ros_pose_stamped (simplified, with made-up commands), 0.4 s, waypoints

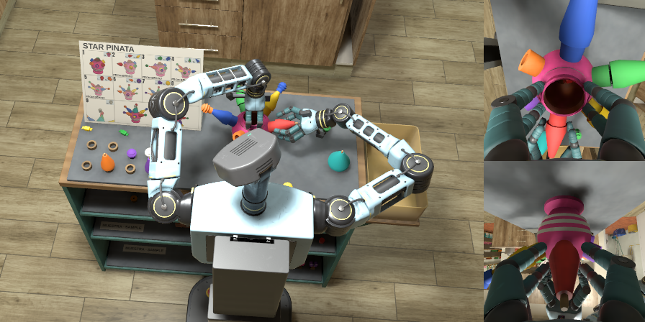R 477 -89 1007, 9 88 -47, -99 10 0, 48, tips 19 -33 131, 19 32 131, -19 32 131, -19 -32 131. L 487 7 1033, 0 0 -100, 100 7 0, 54, tips 19 35 131, 19 -35 131, -19 -36 131, -19 35 131. Base. Camera -635 45 2566, 53 -1 -85, 5 -100 4
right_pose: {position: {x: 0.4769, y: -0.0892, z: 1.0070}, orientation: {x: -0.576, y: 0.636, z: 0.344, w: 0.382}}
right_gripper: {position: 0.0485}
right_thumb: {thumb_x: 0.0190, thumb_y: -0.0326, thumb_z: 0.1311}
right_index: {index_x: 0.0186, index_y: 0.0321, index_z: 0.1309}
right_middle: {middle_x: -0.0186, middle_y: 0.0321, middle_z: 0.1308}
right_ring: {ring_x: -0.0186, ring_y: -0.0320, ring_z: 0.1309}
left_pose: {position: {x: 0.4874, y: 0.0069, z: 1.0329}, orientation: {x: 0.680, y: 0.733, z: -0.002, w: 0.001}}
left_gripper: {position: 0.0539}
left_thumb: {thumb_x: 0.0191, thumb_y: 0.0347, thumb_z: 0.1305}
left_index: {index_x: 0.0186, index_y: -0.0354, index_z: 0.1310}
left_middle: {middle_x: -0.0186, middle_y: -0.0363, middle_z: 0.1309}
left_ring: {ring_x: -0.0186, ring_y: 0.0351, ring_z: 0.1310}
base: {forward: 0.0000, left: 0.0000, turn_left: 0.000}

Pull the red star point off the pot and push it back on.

right_pose: {position: {x: 0.4769, y: -0.0879, z: 1.0066}, orientation: {x: -0.574, y: 0.638, z: 0.346, w: 0.380}}
right_gripper: {position: 0.0486}
right_index: {index_x: 0.0186, index_y: 0.0322, index_z: 0.1306}
right_middle: {middle_x: -0.0186, middle_y: 0.0324, middle_z: 0.1309}
right_ring: {ring_x: -0.0186, ring_y: -0.0327, ring_z: 0.1310}
left_pose: {position: {x: 0.4874, y: 0.0071, z: 1.0251}, orientation: {x: 0.680, y: 0.734, z: -0.002, w: 0.000}}
left_gripper: {position: 0.0391}
left_thumb: {thumb_x: 0.0187, thumb_y: 0.0218, thumb_z: 0.1282}
left_index: {index_x: 0.0186, index_y: -0.0169, index_z: 0.1275}
left_middle: {middle_x: -0.0186, middle_y: -0.0149, middle_z: 0.1270}
left_ring: {ring_x: -0.0186, ring_y: 0.0141, ring_z: 0.1270}
base: {forward: 0.0003, left: 0.0004, turn_left: 0.000}
